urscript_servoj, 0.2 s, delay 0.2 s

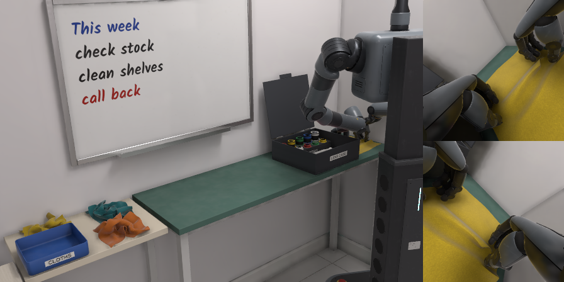R joints 20 22 -30 73 28 -42 -7, 621 -182 19, 6 -7 -100, 86 51 2, 23, tips 16 24 126, 25 64 124, 6 64 125, -14 64 121. L joints 33 13 -73 70 -3 -67 96, 543 -29 18, 2 -2 -100, -97 -23 -2, 22, tips 16 -26 124, 25 -64 125, 6 -64 125, -14 -64 121. Torso joints 760. Base. Camera -1427 886 740, 95 -12 -30, -14 -99 -5
servoj([0.3417, 0.3863, -0.5301, 1.2679, 0.4970, -0.7282, -0.1141]) # right
rq_move(193) # right
set_thumb([0.016, 0.024, 0.126]) # right
set_index([0.025, 0.064, 0.124]) # right
set_middle([0.006, 0.064, 0.125]) # right
set_ring([-0.014, 0.064, 0.121]) # right
servoj([0.5845, 0.2190, -1.2765, 1.2293, -0.0595, -1.1761, 1.6732]) # left
rq_move(197) # left
set_thumb([0.016, -0.026, 0.124]) # left
set_index([0.025, -0.064, 0.125]) # left
set_middle([0.006, -0.064, 0.125]) # left
set_ring([-0.014, -0.064, 0.121]) # left
set_torso([0.760])
set_base([0.000, 0.000, 0.0000])

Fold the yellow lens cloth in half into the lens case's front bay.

servoj([0.3415, 0.3847, -0.5305, 1.2635, 0.4974, -0.7214, -0.1159]) # right
rq_move(242) # right
set_thumb([0.017, 0.036, 0.123]) # right
set_index([0.025, 0.060, 0.124]) # right
set_middle([0.006, 0.058, 0.125]) # right
set_ring([-0.014, 0.060, 0.121]) # right
servoj([0.5848, 0.2205, -1.2770, 1.2234, -0.0628, -1.1712, 1.6761]) # left
rq_move(224) # left
set_thumb([0.017, -0.030, 0.123]) # left
set_index([0.025, -0.057, 0.125]) # left
set_middle([0.006, -0.058, 0.125]) # left
set_ring([-0.014, -0.058, 0.121]) # left
set_base([0.000, 0.000, 0.0006])
